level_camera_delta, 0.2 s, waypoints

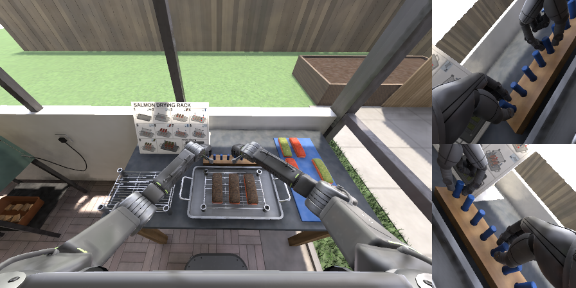R 107 651 476, -3 100 7, -33 -8 94, 12, tips 13 27 104, 20 50 105, 5 52 105, -8 34 55, -18 33 50. L -46 652 478, 2 100 7, -35 7 -93, 11, tips 13 -26 104, 20 -50 105, 6 -50 105, -8 -33 56, -18 -33 50. Base. Head 0 49. Camera 700, 0 75 66, 100 0 0

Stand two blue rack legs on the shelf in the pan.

R500500500500500500488t500504500i500495500m500496500r500500500l500500499 L500500500500500500497t500501500i500505500m500501500l500500500 B500500500
